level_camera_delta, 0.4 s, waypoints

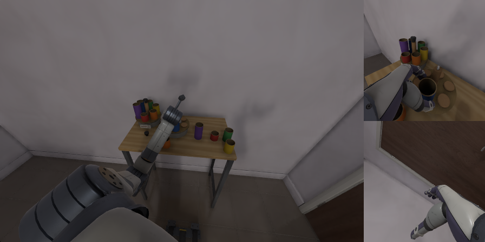R 502 176 123, 22 -11 97, 97 -5 -22, 96, tips 15 -12 123, 21 106 124, 4 106 125, -13 107 122, -28 104 102. L -46 444 609, 37 78 51, 81 0 -59, 68, tips 15 -5 125, 24 -87 125, 6 -88 126, -10 -40 62, -21 -39 58. Head 41 37. Camera 588, 0 60 80, 100 0 0

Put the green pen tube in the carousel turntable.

R500500500 L512467499500502500499t500499500i500500500m500500500r500500503l500500502
